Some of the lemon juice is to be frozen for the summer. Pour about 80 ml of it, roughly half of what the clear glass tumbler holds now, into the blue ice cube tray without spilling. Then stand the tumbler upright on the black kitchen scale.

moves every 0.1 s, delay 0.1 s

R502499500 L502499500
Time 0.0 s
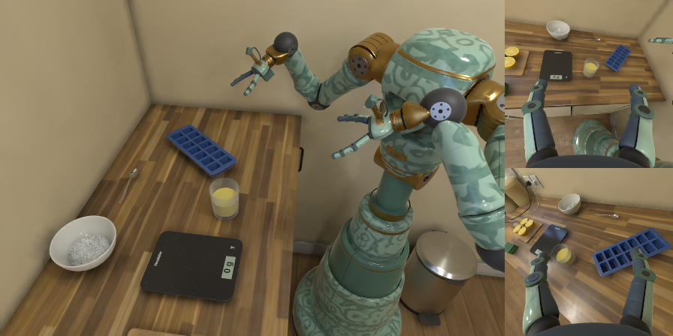C543 R493621460427551455460522589083t500451596i500549597e558650497 L542599377420553529526486596083t500550596i500451597e607620331

Rt500498499i500502499
R501499500t500491495i500509495
Rt500483489i500517489
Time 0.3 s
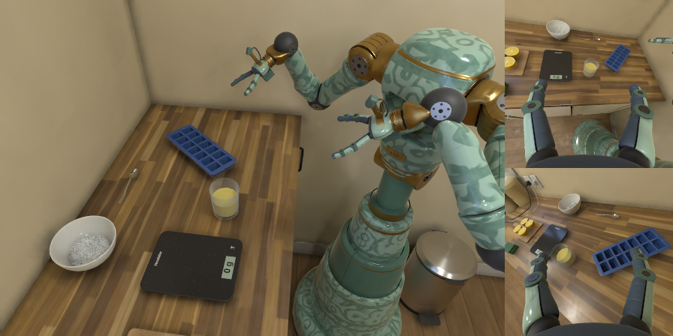C543 R494621460427551455460522589083t500450596i500549597e558650497 L542599377421553529526486596083t500550596i500451597e607620331

Rt500480485i500521485
Rt500484487i500517486
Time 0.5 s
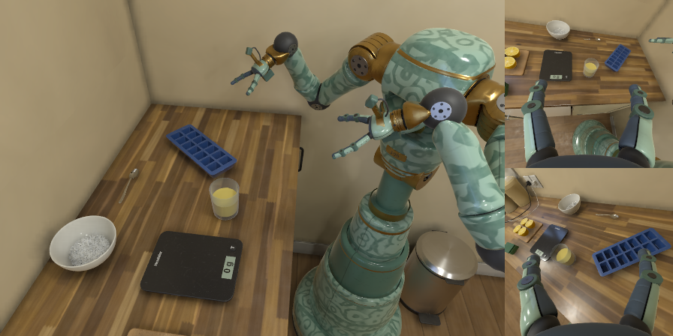C543 R493621460427551455460522589083t500439590i500559591e558650497 L542599377421553529526486596083t500550596i500451597e607620331

hold
Ri500505495
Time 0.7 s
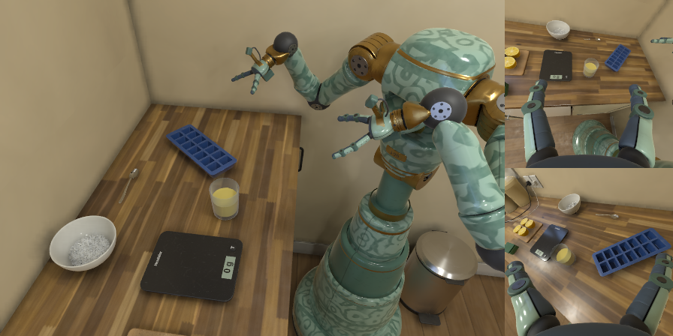C543 R493621460427551455460522589083t500429581i500569584e558650497 L542599377421553529526486596083t500550596i500451597e607620331

hold
Ri500503497
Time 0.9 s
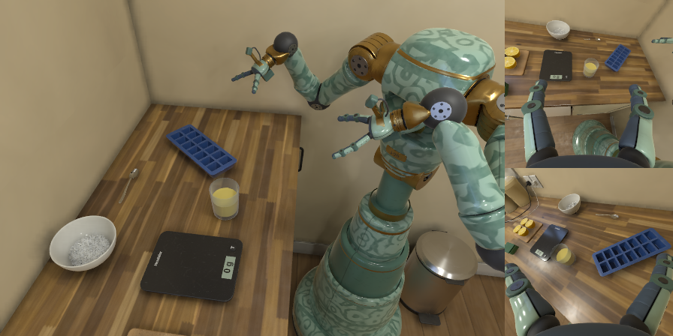C543 R493621460427551455460522589083t500427579i500570583e558650497 L542599377421553529526486596083t500550596i500451597e607620331

R501501499t500511509i500488509
R501504496i500488510
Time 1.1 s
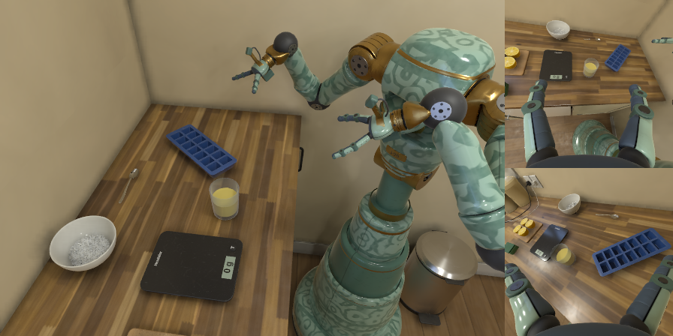C543 R493621460427551455460522589083t500427579i500572581e558650497 L542599377421553529526486596083t500550596i500451597e607620331

R497509491501498500500t500511509i500489508
R492514486503497500500t500506504i500496502
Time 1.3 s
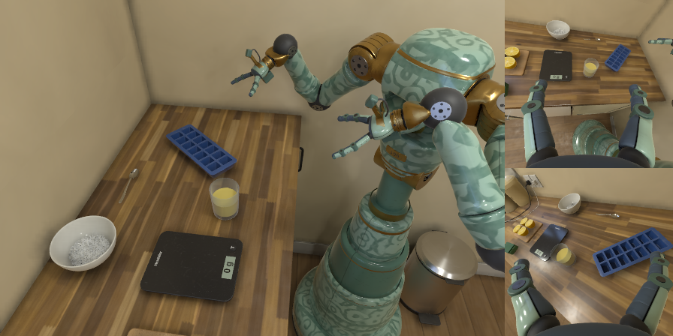C543 R493622459427551455460522589083t500434586i500564587e559650496 L542599377421553529526486596083t500550596i500451597e607620331

R492520479504496500500t500501501i500498501
R496526470504494500500t500509505i500485507
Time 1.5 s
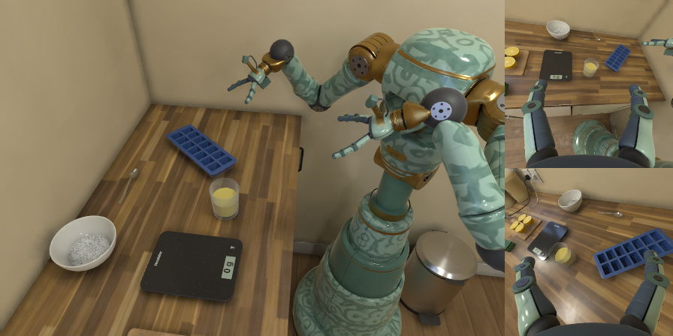C543 R491626455428552454458519589083t500439589i500560590e558651495 L543599377421553529526486596083t500550596i500451597e607620331

R501529464505493500500t500501501i500499501
R505530461506492501500
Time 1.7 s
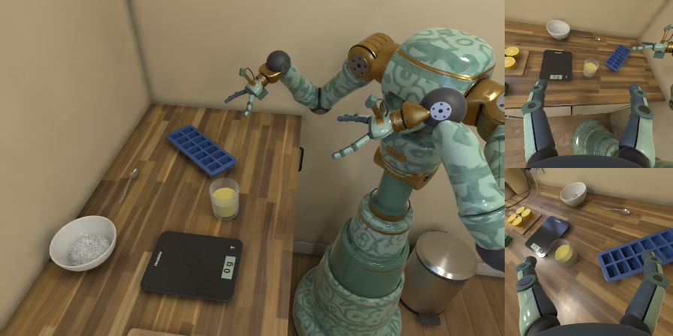C543 R490633448431554452453517587083t500442591i500555593e559652494 L542599377421553529526486596083t500550596i500451597e607620331

R509531461507491500500i500506497
R512531462507491500500
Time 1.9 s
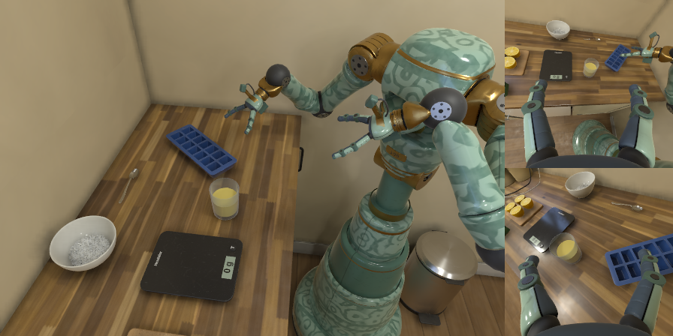C543 R491640439433556451448512585083t500441591i500557592e559654491 L542599377421553529526486596083t500550596i500451597e607620331

R512532464507491500500
R510533466507491500500
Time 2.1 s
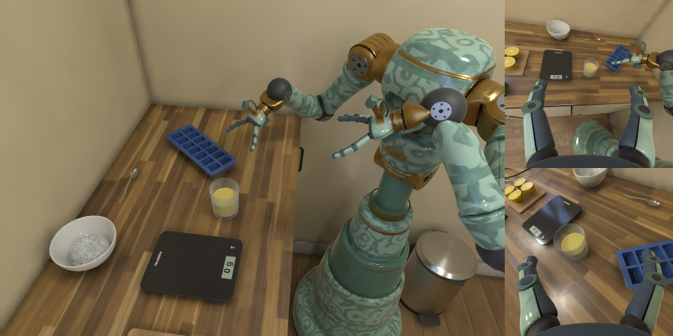C543 R493645433436558450444509582083t500441591i500559591e560656489 L543599377421553529526486596083t500550596i500451597e607620331

R505530472506492500500
R500525479505494500500
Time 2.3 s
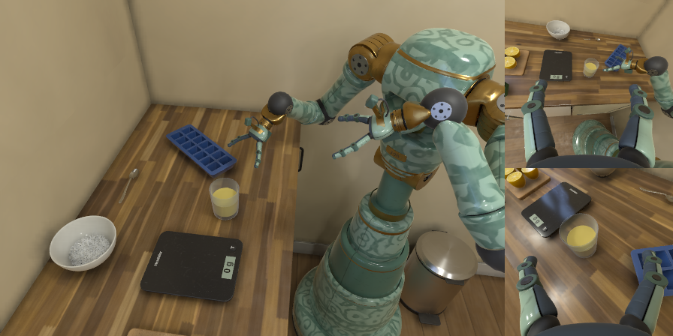C543 R495654424440562449437504578083t500440590i500559591e560657486 L543599377421553529526486596083t500550596i500451597e607620331

R498519487504496500500
R498513493502497500500
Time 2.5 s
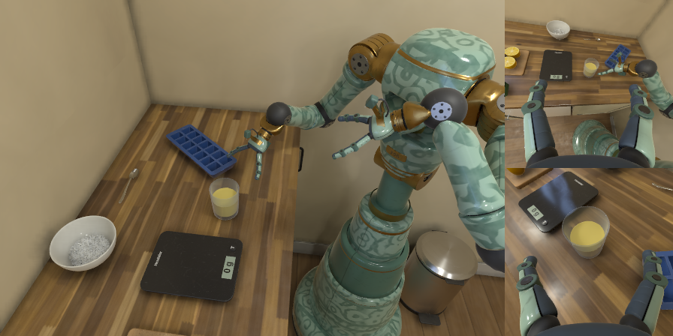C543 R495659420443564449434501575083t500440590i500559591e560658483 L543599377421553529526486596083t500550596i500451597e607620331

R499506497
hold
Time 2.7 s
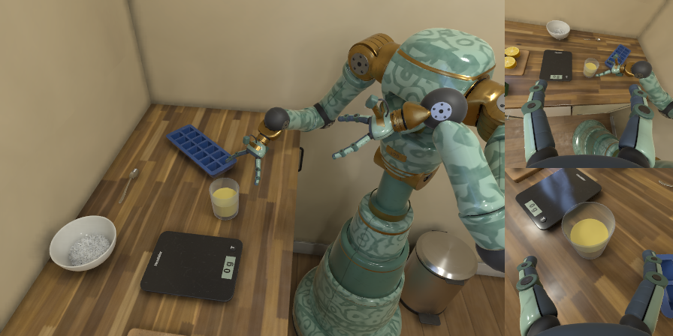C543 R494662419443564449433500574083t500440590i500559591e559658482 L543599377421553529526486596083t500550596i500451597e607620331

R501500501
hold
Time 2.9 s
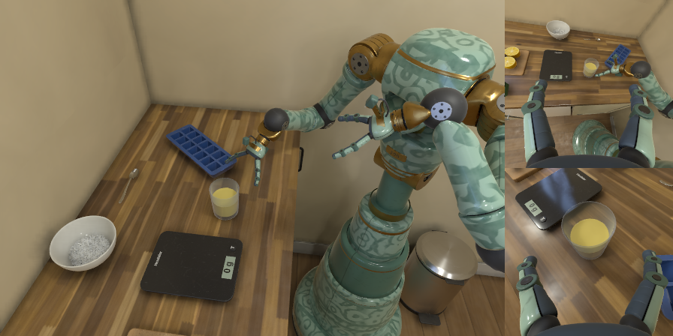C543 R494662418443564448433500574083t500440590i500559591e559658482 L543599377421553529526486596083t500550596i500451597e607620331

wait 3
R502498501
hold
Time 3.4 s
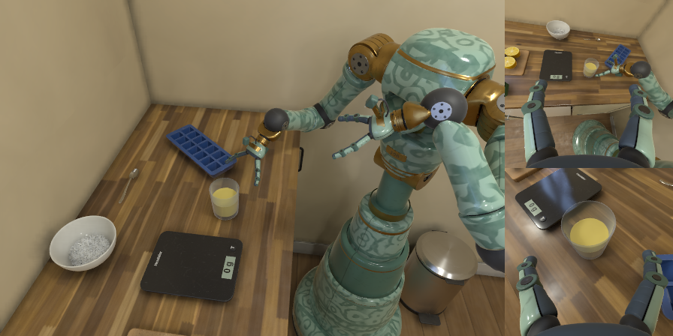C543 R494662418443564448433500574083t500440590i500559591e560658482 L543599377421553529526486596083t500550596i500451597e607620331

hold
Rt500503502i500498501
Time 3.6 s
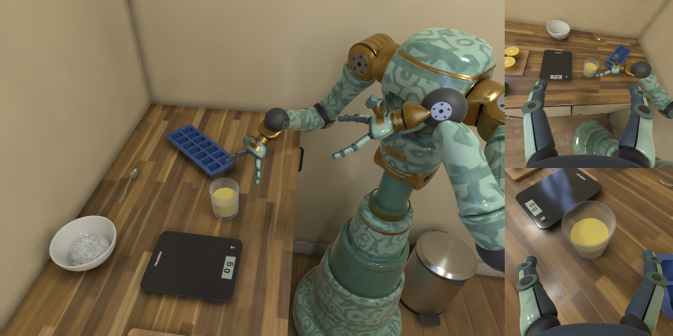C543 R494662418444564448433500574083t500440590i500559591e560658482 L543599377421553529526486596083t500550596i500451597e607620331

R499502498t500507504i500495503
R496505495
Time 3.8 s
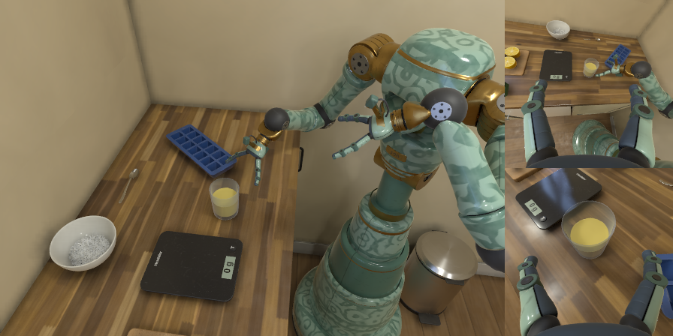C543 R494662418443564448433500574083t500442591i500558591e560658482 L543599377421553529526486596083t500550596i500451597e607620331

R492510491t500505503i500495503
R489514489t500504502i500495503
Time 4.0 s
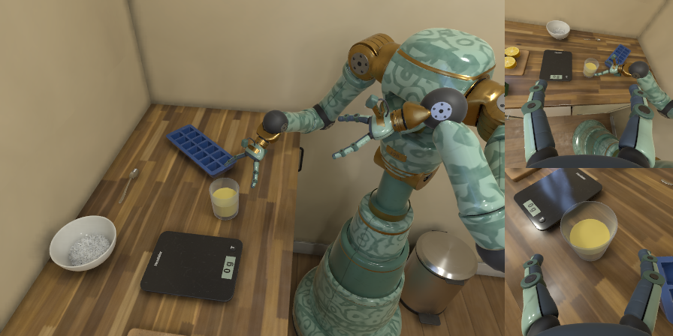C543 R493664417444564448433500574083t500446594i500555593e559659481 L543599377421553529526486596083t500550596i500451597e607620331

R488516487i500495503e491500489
R488516487t500498499i500495503e490500488
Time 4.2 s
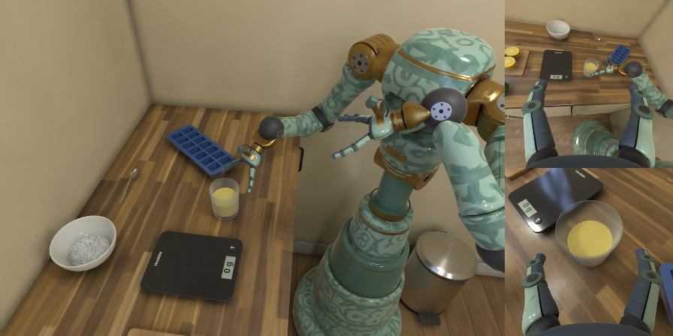C543 R490666415444564448433500574083t500448595i500553594e558659479 L543599377421553529526486596083t500550596i500451597e607620331

R489514489i500495501 L501500501
R492510491i500495500
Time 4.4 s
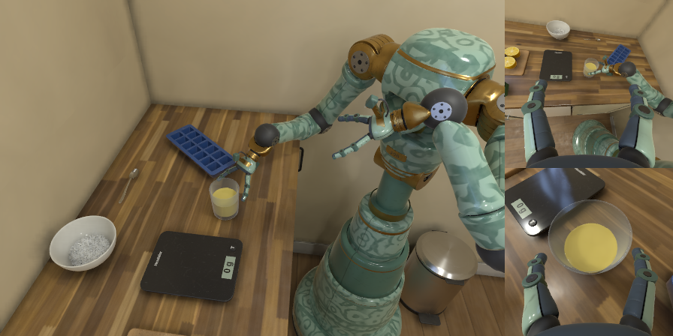C543 R487671411444564448433500574083t500448595i500550596e556659476 L543599377421553529526486596083t500550596i500451597e607620331

R495506495i500495500
R497503498i500495500
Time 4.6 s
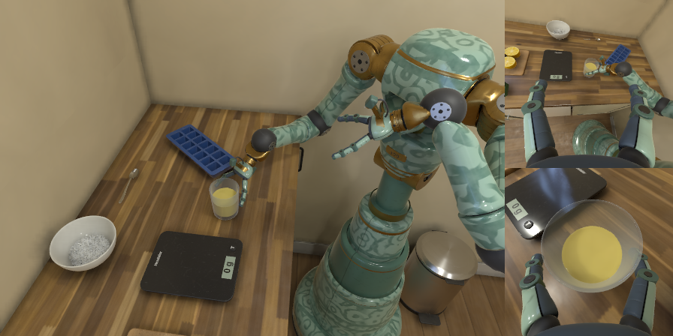C543 R485673409444564448433500574083t500446594i500546597e555659474 L542599377421553529526486596083t500550596i500451597e607620331

Ri500495500
Ri500495500
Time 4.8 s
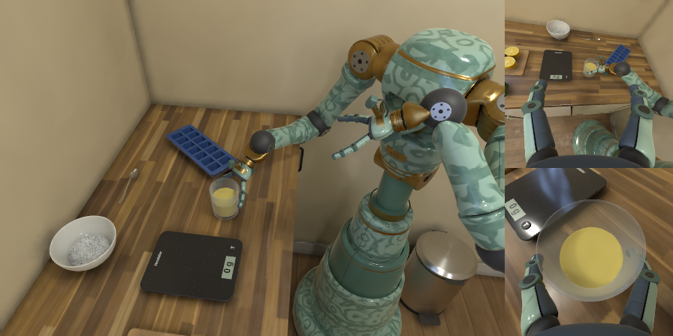C543 R484674409443564448433500574083t500446594i500544597e554659473 L542599377421553529526486596083t500550596i500451597e607620331

Rt500509504i500494502
Rt500521507i500476502
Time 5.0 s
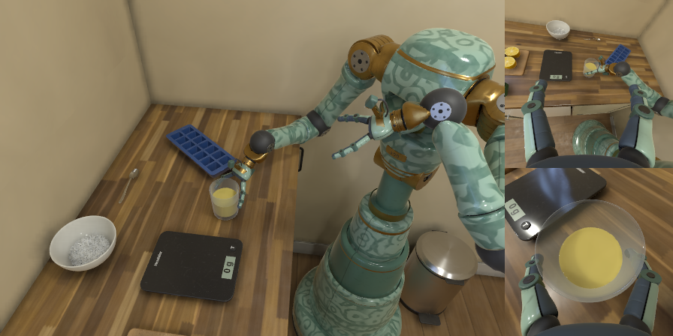C543 R484674409443564448433500574083t500446594i500543596e554659473 L542599377421553529526486596083t500550596i500451597e607620331

Rt500535505i500456494
Rt500541498i500445482
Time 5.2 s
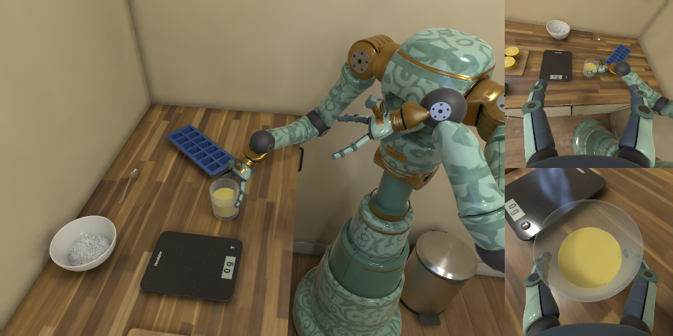C543 R484674409443564448433500574072t500456598i500540598e554659473 L542599377421553529526486596083t500550596i500451597e607620331

Rt500538497i500446481
Rt500537495i500446479
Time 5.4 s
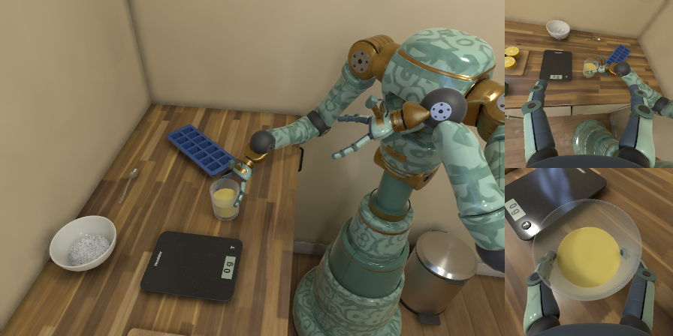C543 R484674409443564448433500574069t500459599i500539598e554659473 L543599377421553529526486596083t500550596i500451597e607620331

Rt500537496
R500496501 L501499501
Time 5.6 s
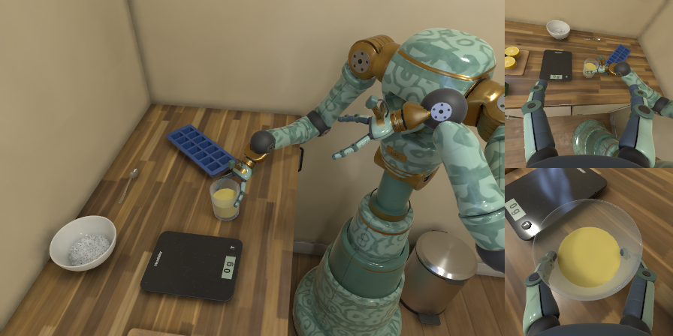C543 R484674409443564448433500574069t500459598i500539598e554659473 L543599377421553529526486596083t500550596i500451597e607620331

R501493502
R500486504
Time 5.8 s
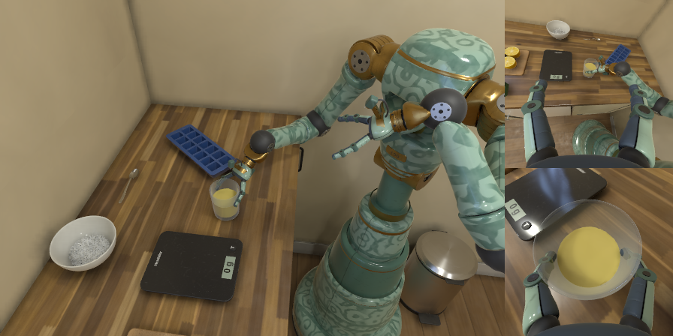C543 R484673409444564448433500574069t500459598i500539598e554659473 L542599377421553529526486596083t500550596i500451597e607620331

R500480508500502500500
R498475515500504500500
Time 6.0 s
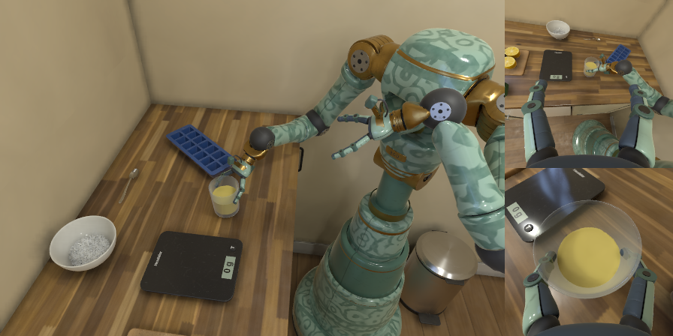C543 R484670410443564449433500574069t500459598i500539598e554659474 L542599377421553529526486596083t500550596i500451597e607620331

R496474523500506500500
R493476532497509497500
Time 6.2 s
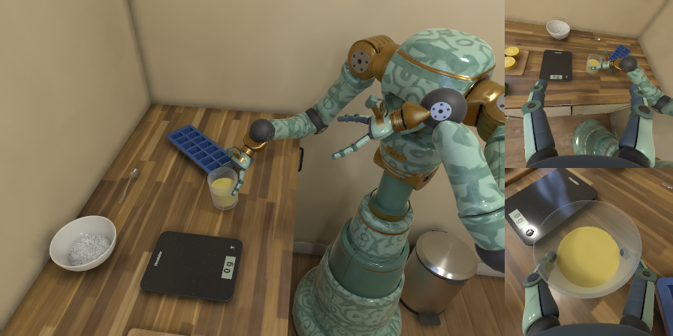C543 R483665414442565451436500577069t500459598i500539598e553658475 L542599377421553529526486596083t500550596i500451597e607620331

R489480538495510493500
R488484540492509490500
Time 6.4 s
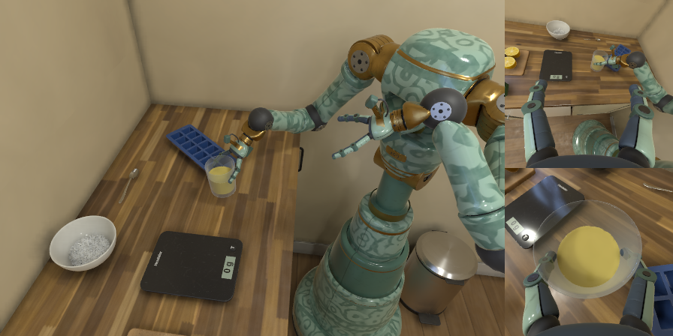C543 R481660421440565453442504581069t500459598i500539598e552657478 L542599377421553529526486596083t500550596i500451597e607620331

R488488541490509489500
R488492541490509489500
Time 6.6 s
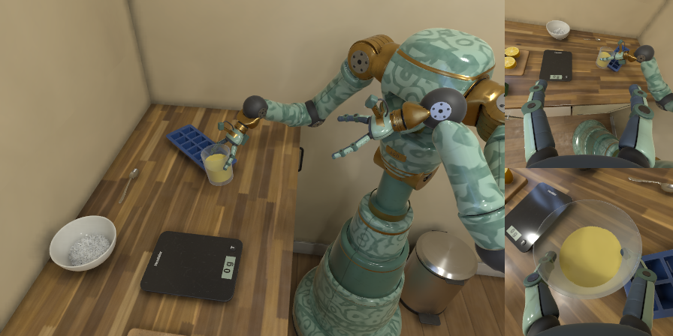C543 R478658430443567453448514584069t500459598i500539598e551656481 L542599377421553529526486596083t500550596i500451597e607620331

R488495540489509490500
R489498537489508490500
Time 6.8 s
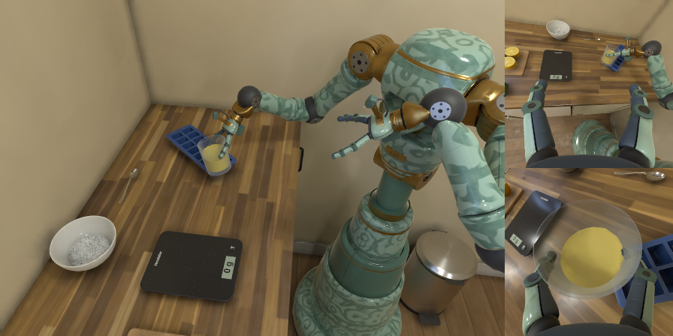C543 R475657439445568451455525586069t500459598i500539598e551654484 L542599377421553529526486596083t500550596i500451597e607620331

R491501534489508491500
R493502529490507492500
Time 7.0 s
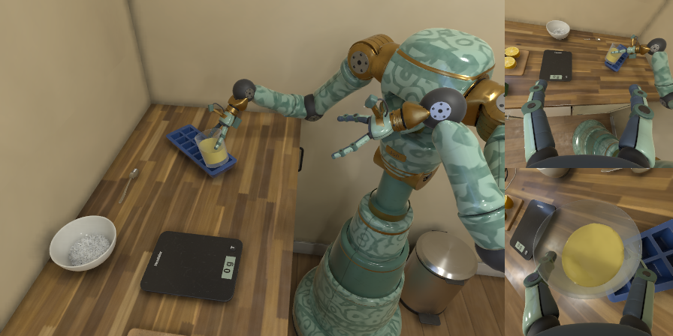C543 R473657447447568449463536586069t500459598i500539598e551653486 L542599377421553529526486596083t500550596i500451597e607620331

R495503523491505493500
R496504517492503494500t500539493i500446478e497496504
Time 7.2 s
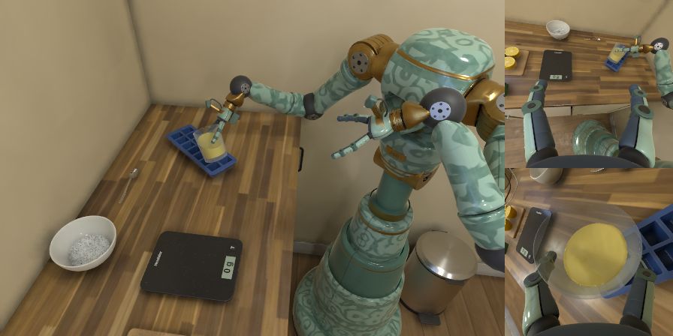C543 R471658453448567446469544584069t500459598i500539598e551653487 L542599377421553529526486596083t500550596i500451597e607620331

R498504512494502496500
R499504508496501497500
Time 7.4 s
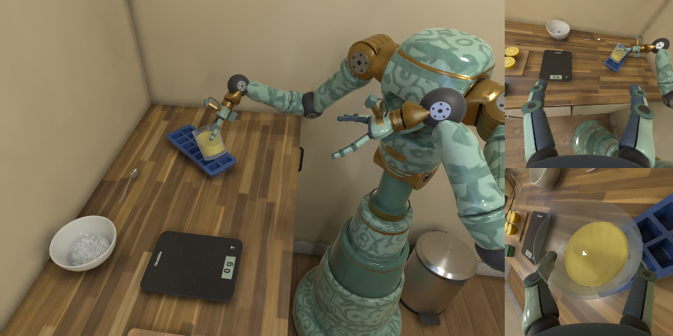C543 R470659456450566444473550582069t500460598i500540598e551652488 L542599377421553529526486596083t500550596i500451597e607620331

R500504504
R501501502
